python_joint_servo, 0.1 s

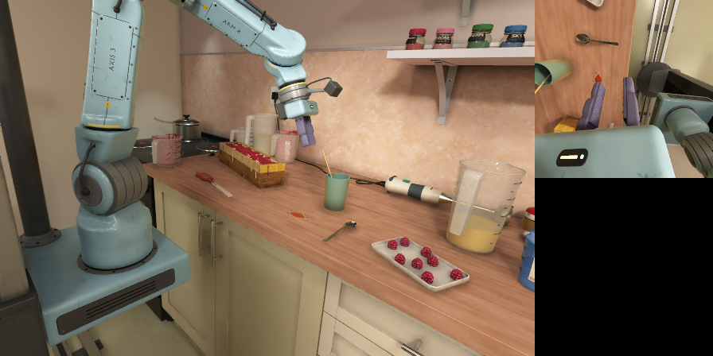R joints 63 4 33 115 -42 59 -139, 384 -265 1148, 5 -37 -93, -95 -30 7, 28. Torso joints 532. Base. Camera -147 -660 1269, 69 66 -31, 70 -71 5
arm.servo_j([1.094, 0.077, 0.577, 1.999, -0.728, 1.031, -2.432])
arm.gripper.move(0.028)
torso.move(0.532)
base.move(0.000, 0.000, 0.000)

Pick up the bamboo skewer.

arm.servo_j([1.009, 0.101, 0.616, 2.035, -0.862, 0.906, -2.386])
